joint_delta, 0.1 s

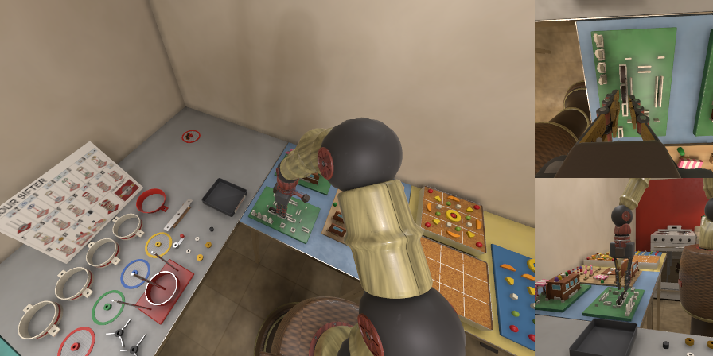R joints -26 19 34 97 1 30 -50, 501 234 82, 0 1 -100, 97 -25 0, 18. Torso joints 273. Base. Camera 50 211 934, 57 12 -81, 21 -98 0

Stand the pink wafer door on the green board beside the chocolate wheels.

R537478484504499535464502 B500500500
